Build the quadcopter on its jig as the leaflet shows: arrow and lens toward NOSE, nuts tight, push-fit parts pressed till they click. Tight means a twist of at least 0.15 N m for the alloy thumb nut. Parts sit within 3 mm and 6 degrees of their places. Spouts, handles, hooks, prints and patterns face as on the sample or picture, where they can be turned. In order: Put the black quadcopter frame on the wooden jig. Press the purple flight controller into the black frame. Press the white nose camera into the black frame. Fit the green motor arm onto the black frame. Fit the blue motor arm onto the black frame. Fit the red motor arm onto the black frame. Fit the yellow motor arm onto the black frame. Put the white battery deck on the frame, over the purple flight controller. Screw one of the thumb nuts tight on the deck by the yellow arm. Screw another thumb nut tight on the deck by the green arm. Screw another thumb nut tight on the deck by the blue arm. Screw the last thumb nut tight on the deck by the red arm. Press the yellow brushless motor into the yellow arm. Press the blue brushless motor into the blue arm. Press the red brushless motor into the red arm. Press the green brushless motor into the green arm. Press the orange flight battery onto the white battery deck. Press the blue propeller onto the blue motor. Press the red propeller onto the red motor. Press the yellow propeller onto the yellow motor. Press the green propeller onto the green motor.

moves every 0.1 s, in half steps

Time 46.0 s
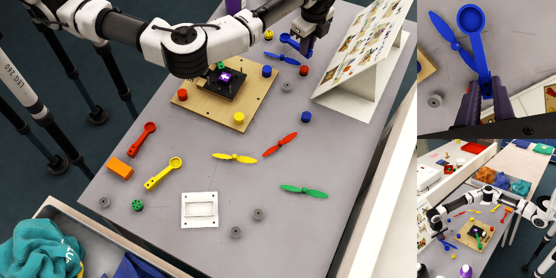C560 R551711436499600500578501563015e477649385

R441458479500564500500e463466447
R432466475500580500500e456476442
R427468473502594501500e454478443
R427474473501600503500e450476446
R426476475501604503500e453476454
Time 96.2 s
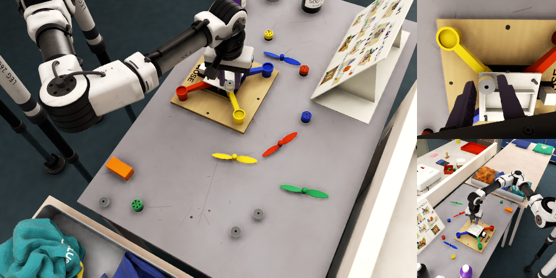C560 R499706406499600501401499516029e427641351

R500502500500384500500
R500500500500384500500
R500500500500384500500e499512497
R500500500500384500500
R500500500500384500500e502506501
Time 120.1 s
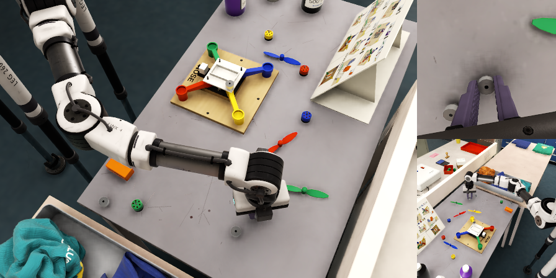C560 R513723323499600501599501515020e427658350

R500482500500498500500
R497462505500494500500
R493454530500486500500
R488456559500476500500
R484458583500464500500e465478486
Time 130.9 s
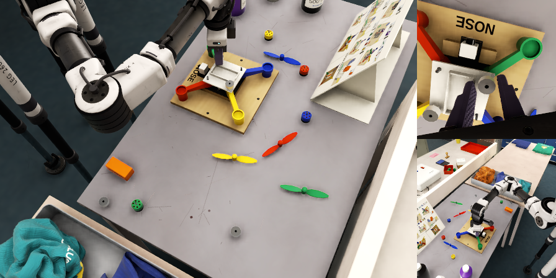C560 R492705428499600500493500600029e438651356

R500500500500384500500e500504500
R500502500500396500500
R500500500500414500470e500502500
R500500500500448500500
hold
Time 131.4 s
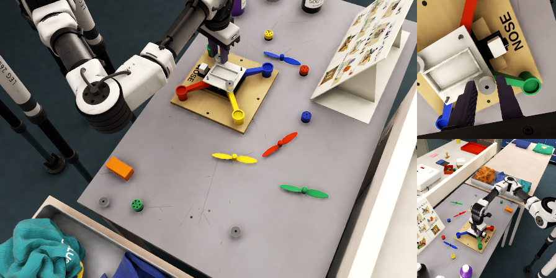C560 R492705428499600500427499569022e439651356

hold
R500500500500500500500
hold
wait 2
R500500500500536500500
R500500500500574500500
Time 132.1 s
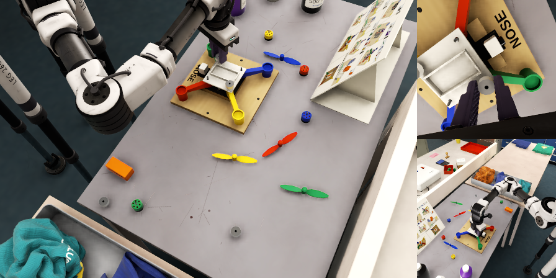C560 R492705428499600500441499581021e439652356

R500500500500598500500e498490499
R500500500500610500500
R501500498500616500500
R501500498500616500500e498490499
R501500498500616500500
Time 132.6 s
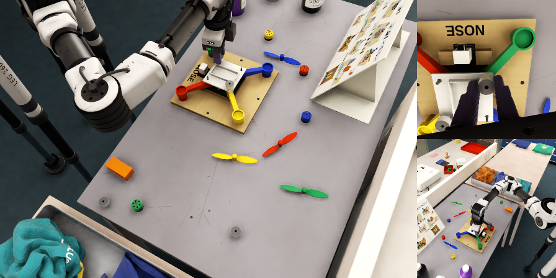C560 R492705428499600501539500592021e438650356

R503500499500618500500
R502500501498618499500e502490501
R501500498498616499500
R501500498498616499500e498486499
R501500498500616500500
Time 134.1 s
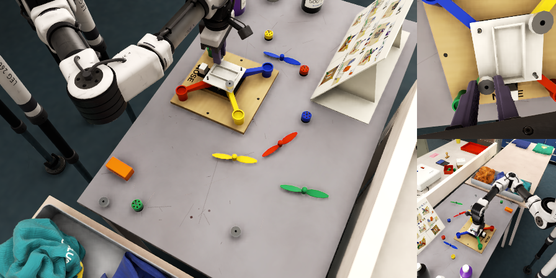C560 R492706428499600501451500413021e438643356

R500500500500618500500
R500500500500618500500e497480501
R500500500500616500500
R500500500500614500500
R500500500500604500500e499486502
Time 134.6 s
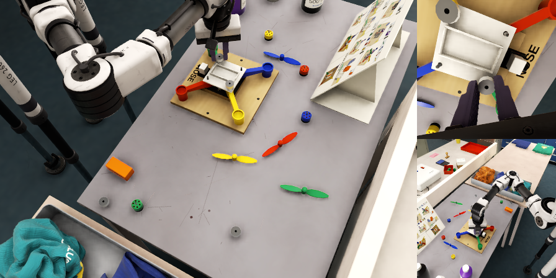C560 R492706428499600501400499502021e438639356

R500500500500588500510
R500500500500552500508
R500500500500518500500
hold
hold
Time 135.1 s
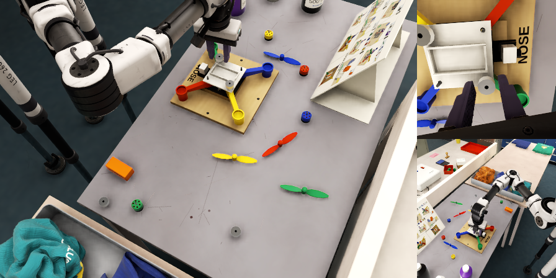C560 R492706428499600501406499534031e437637357

hold
hold
hold
hold
hold
R500500500500464500500
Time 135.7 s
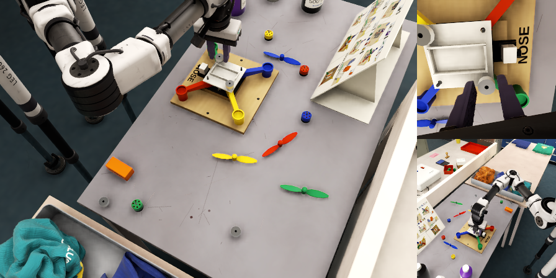C560 R492706428499600501405499530029e437637357

R500500500500426500500e502506501
R500500500500402500500
R500500500500390500500e501512498
R500502500500386500500
R500500500500384500500
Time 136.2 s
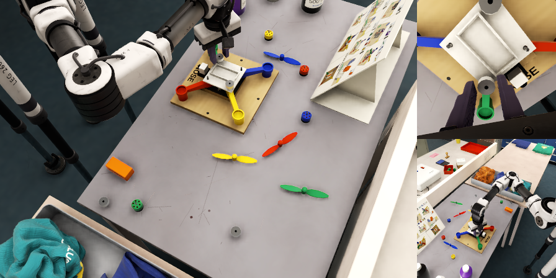C560 R492706428499600501421500439029e438640356

R500500500500384500500e502510501
R500500500500384500500
R500500500498384499500
R500500500498384499500e504510502
R500500500499384502500
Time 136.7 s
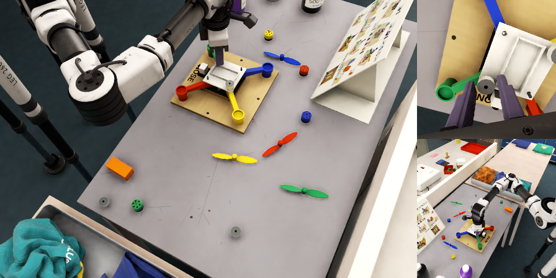C560 R492706428500600500517500401029e438644356

R500500500499382502500e501510498
R500502500500382500500
R500500500500384500500e500504500
R500500500500384500500
R500500500500384500500e502510501
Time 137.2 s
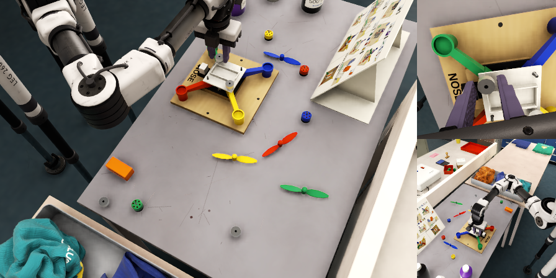C560 R492706428499600500595501470029e438647356

R500500500500384500500
R500500500500384500500e500504500
R500500500500384500500
R500500500500384500500e500504500
R500500500500384500500
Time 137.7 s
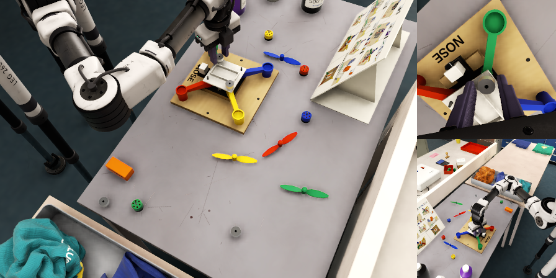C560 R492706428499600501572500570029e438649355

R500500500498384499500
R500500500500384500500e500504500
R500500500500382500500
R500500500500382500500e500504500
R500500500500386500500
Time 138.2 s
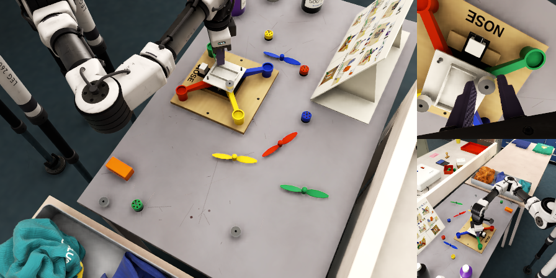C560 R492706428499600501471499596029e438651356

R501500498500396500500e500506500
R500500500500412500471
R500500500500448500500
R500500500500482500500
R500500500
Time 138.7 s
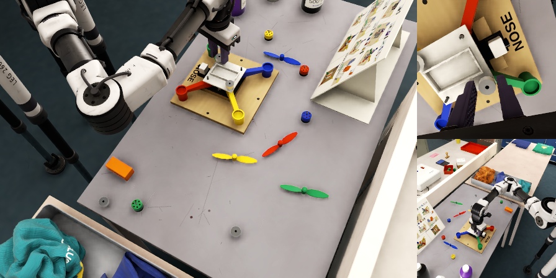C560 R492706428499600500427499568022e438652356

hold
hold
hold
hold
R500500500500536500500e500494500
R500500500500574500500
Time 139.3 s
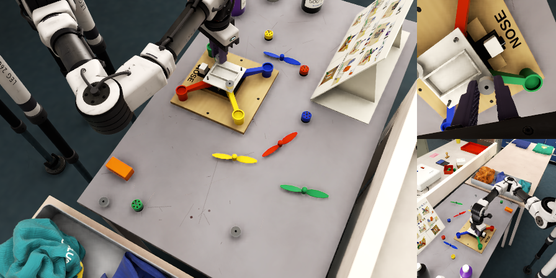C560 R492706428499600501441499581021e438652356

R500500500500598500500e498490499
R501500498500610500500
R501500498500616500500
R501500498500618500500e498494499
R501500498500616500500
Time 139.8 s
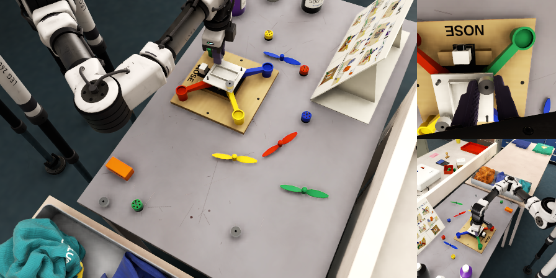C560 R492706428499600501539500592021e438650355

R501500498500616500500e498492499
R502500501498616499500
R500500500498618499500e500486500
R501500498500618500500
R501500498500616500500
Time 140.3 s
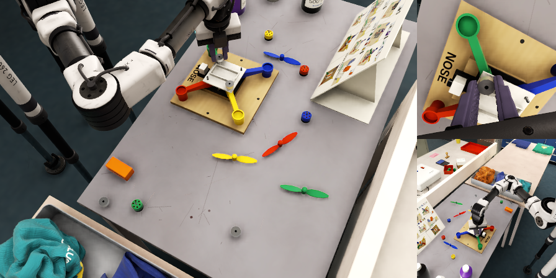C560 R492706428499600501600501508021e438648356

R501500498500616500500e498492499
R501500498500616500500
R500500500500616500500e498488499
R500500500500616500500
R500500500500618500500e498488499
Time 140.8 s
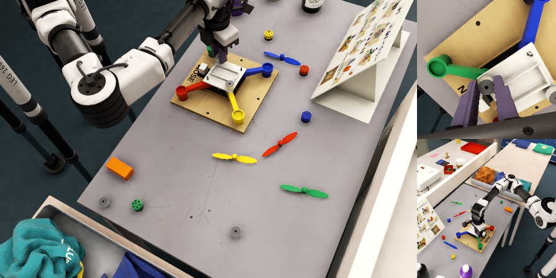C560 R492706428499600500554501416021e438646356

R500500500500618500500
R500500500500616500500e501488503
R500502500500616500500
R500502500500616500500e501488503
R500502500500616500500
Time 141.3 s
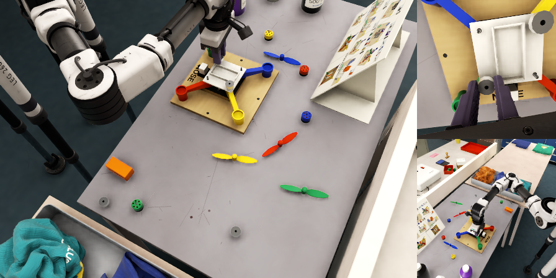C560 R492706428499600500450500413021e438643356

R500502500500616500500e499484502
R500502500500616500500
R500502500500618500500
R500502500500616500500e499486502
R500502500500604500500
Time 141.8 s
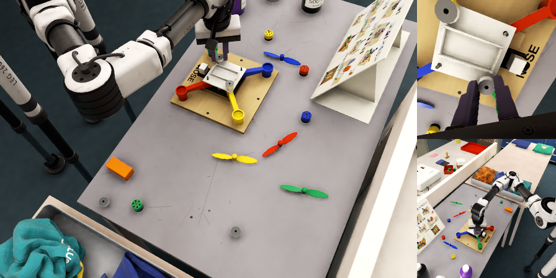C560 R492706428499600500400499503021e438639356

R500502500500586500510
R500502500500552500509
hold
hold
R502500501500500500500
hold
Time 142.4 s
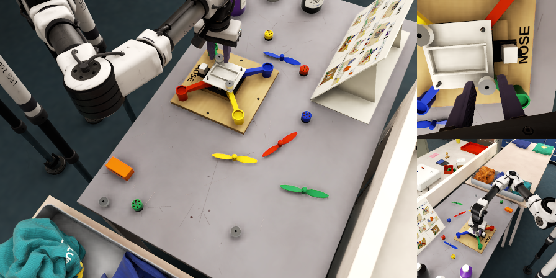C560 R492706428499600501406499534030e438638356

hold
hold
R498500499500464500500e501496503
R498500499500426500500
R500500500500402500500
R500500500500390500500e501514498
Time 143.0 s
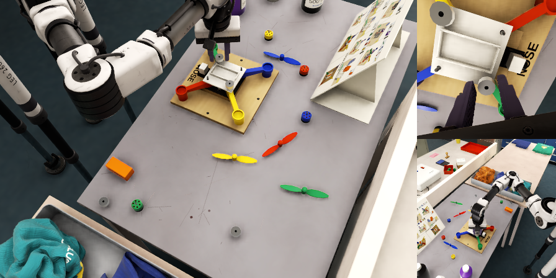C560 R492706428499600500401499489030e438640356

R500500500500384500500
R500500500500384500500e499510497
R500500500500384500500
R500500500500382500500e502508501
R500500500500382500500
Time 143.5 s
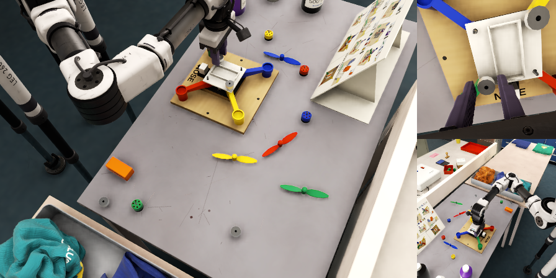C560 R492706428499600501464500407030e438643356

R500500500500384500500
R500500500500384500500e502510501
R500500500500384500500
R500500500498384499500e502504501
R500500500498384499500
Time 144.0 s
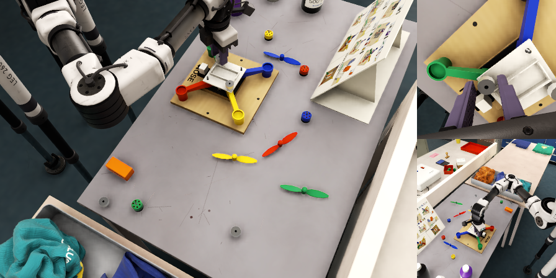C560 R492706428500600501566501425030e438646356

R500500500500384500500e502510501
R500500500499384502500
R500500500500382500500e500504500
R500500500500382500500
R500500500500384500500
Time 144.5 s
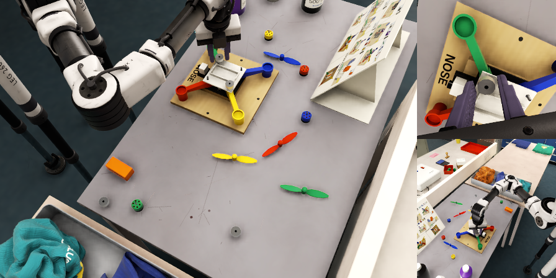C560 R492706428499600500597500524030e438648355

R500500500500384500500e500504500
R500500500500384500500
R500500500500384500500e500502500
R500500500500384500500
R500500500500384500500
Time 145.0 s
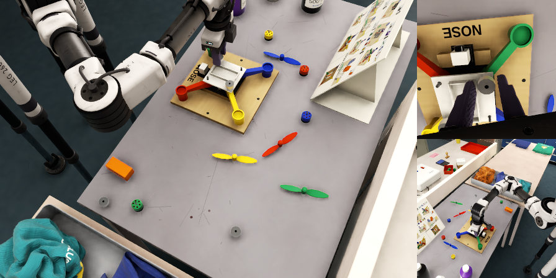C560 R492706428499600501525500597030e438650356

R500500500500382500500e500504500
R500500500500384500500
R500500500500396500500
R500500500500414500470e500504500
R500500500500448500500
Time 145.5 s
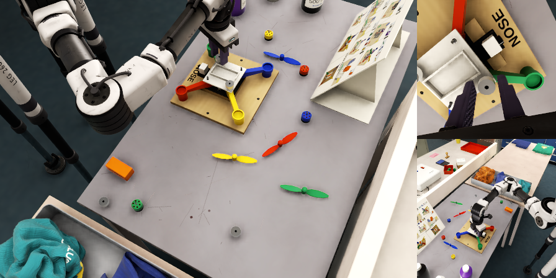C560 R492706428499600501433499574030e438652356

hold
hold
R500500500500500500500
hold
hold
hold
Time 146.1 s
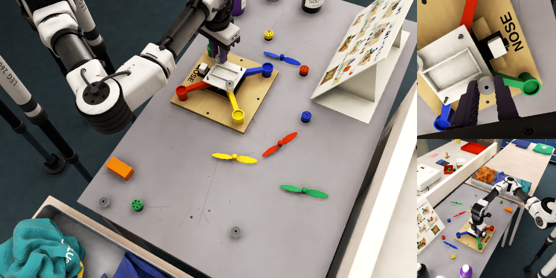C560 R492706428499600500427499568021e438652356

R500500500500536500500
R500500500500574500500e500496500
R500500500500598500500
R500500500500610500500e498490499
R501500498500616500500
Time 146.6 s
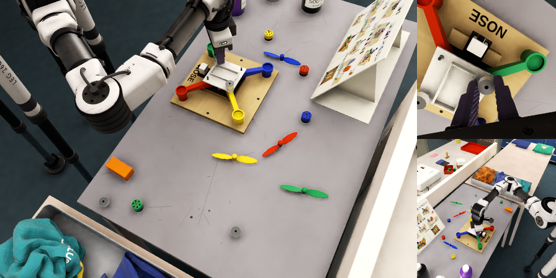C560 R492706428499600501485499599021e438651356

R501500498500616500500
R500502500498616499500e502492501
R500502500498618499500
R501502498500618500500e498492499
R501502498500616500500
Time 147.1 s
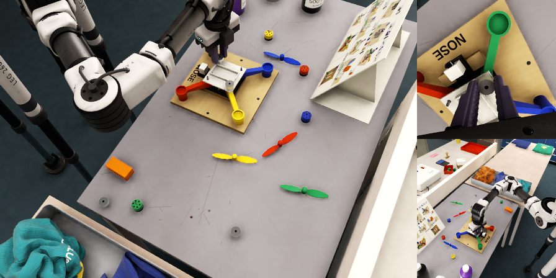C560 R492706428499600501581500559021e438649355

R501502498500616500500e498492499
R500502500500616500500
R500502500500618500500e498488499
R500502500500618500500
R500502500500616500500
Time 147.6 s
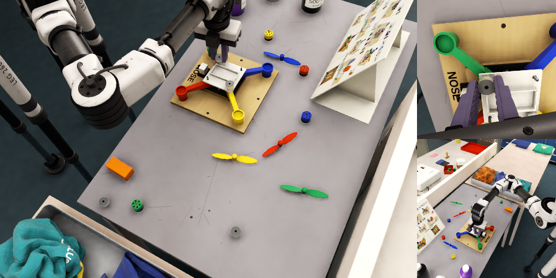C560 R492706428499600501589501455021e438647356

R500502500500616500500e498490499
R500502500500616500500
R500502500500616500500
R500502500500616500500e498488499
R500502500500618500500
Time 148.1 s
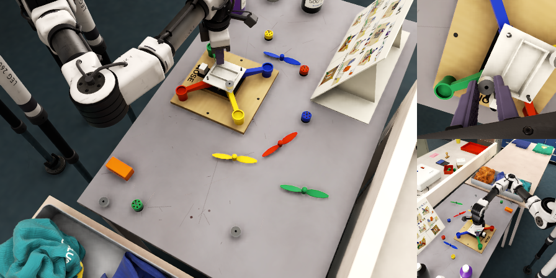C560 R492706428499600500502500400021e438644356

R500502500500618500500
R500502500500616500500e501490503
R500502500500616500500
R500502500500616500500e499484502
R500502500500616500500
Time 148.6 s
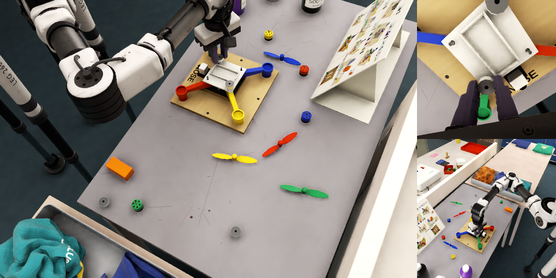C560 R492706428499600500413499452021e438641356

R500502500500614500500
R500502500500606500500e499486502
R500502500500588500510
R500502500500552500509
R502502501500520500500
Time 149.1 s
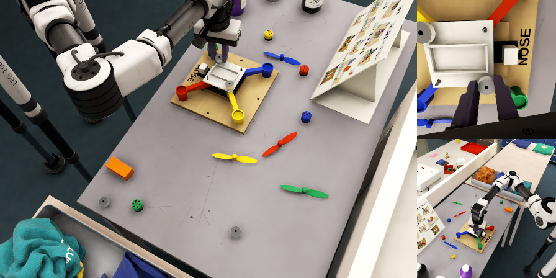C560 R492706428499600501405499532021e438639356

hold
hold
hold
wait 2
R500500500500468500500
R498500499500432500500e500504500
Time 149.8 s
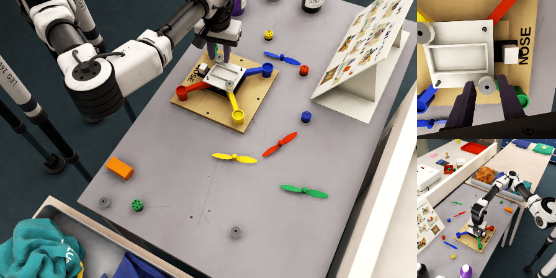C560 R492706428499600500403499525030e438639356

R500500500500410500500
R500500500500402500500
R500500500500398500500e499510497
R500500500500396500500
R500498500500394500500
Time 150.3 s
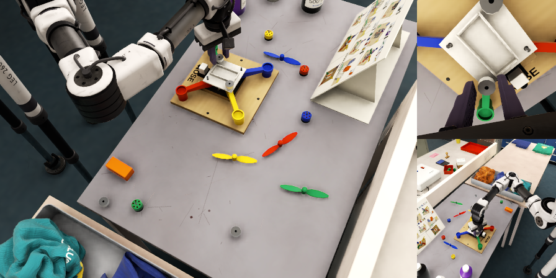C560 R492706428499600500420500439030e438642356

R500500500500394500500e499510497
R500500500500396500500
R500500500500396500500e502508501
R500500500500394500500
R500500500500394500500e502508501
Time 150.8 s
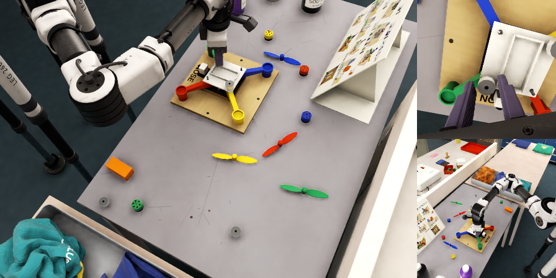C560 R492706428499600501507501400030e438645356

R500500500500396500500
R500500500498398499500e502504501
R500500500498406499500
R500500500500420500470
R500500500500452500500
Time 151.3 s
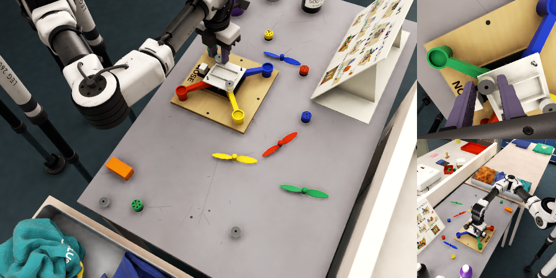C560 R492706428500600500582501442030e438647356

hold
hold
hold
hold
hold
hold
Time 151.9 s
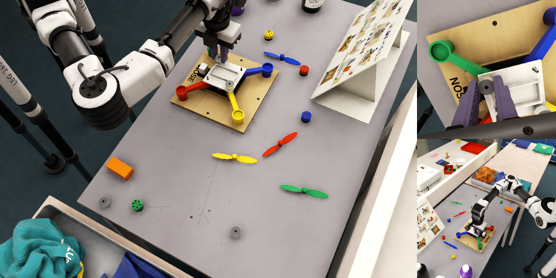C560 R492706428500600500586500448020e438648356

R500500500500532500500e498488499
R500500500500564500500
R500500500500586500500
R500500500500598500500e500494500
R500500500500602500500
